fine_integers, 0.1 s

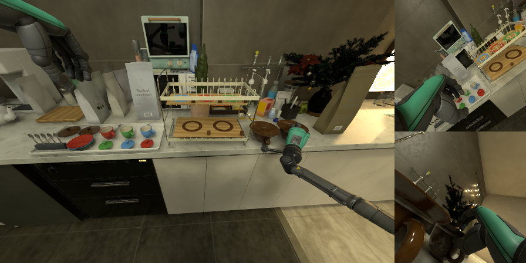R 677 -477 79, 77 -52 -37, 31 -21 93, 22, tips 15 29 124, 24 65 125, 6 65 125, -10 40 66, -21 39 60. L 421 250 398, 17 1 -99, -99 1 -17, 30, tips 15 -24 125, 21 -69 125, 4 -69 125, -12 -70 122, -27 -72 109. Base. Head 0 30. Camera 138 0 470, 81 0 -59, 0 -100 0
67698,-47727,7877,17721,9396,6325,2160,1452,2873,12410,2359,6547,12549,598,6520,12529,-985,4012,6597,-2143,3907,5993,42067,24969,39841,-21215,21359,-1729,3007,1483,-2401,12479,2145,-6911,12543,433,-6904,12544,-1221,-6984,12188,-2735,-7155,10935,0,0,0,9,5193

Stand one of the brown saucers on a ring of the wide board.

68079,-47932,7786,17729,9401,6325,2180,1463,2838,12418,2355,6540,12550,596,6540,12537,-987,4017,6604,-2120,3906,6001,42065,24981,39832,-21218,21363,-1728,3026,1467,-2398,12479,2155,-6907,12527,441,-6883,12470,-1219,-6990,12185,-2792,-7193,10927,-1,-15,-2,18,5205
